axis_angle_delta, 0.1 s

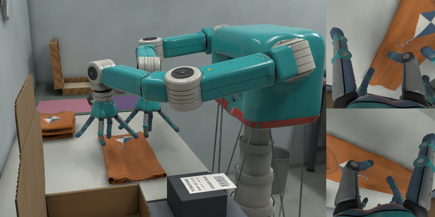R 417 55 74, 3 1 -100, 30 95 2, 45, tips 0 -30 123, 96 0 109, 0 29 123, -92 0 112. L 556 96 74, -1 1 -100, -30 -95 0, 45, tips 0 29 123, 92 0 112, 0 -30 123, -96 0 109. Base. Camera 574 1163 484, -18 -94 -28, -98 18 0

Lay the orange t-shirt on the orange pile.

right position: -0.2 1.2 -0.5; rotation: 0.00 0.02 1.00 3.5; gripper: 4.6; thumb: 0.0 0.0 0.0; index: 0.0 0.0 0.0; middle: 0.0 0.0 0.0; ring: -0.4 0.0 -0.4
left position: -0.2 -1.2 -0.6; rotation: 0.00 0.02 1.00 3.5; gripper: 4.6; thumb: 0.0 0.0 0.0; index: 0.3 0.0 -0.3; middle: 0.0 0.0 0.0; ring: 0.0 0.0 0.0
base: 0.0 0.0 0.0
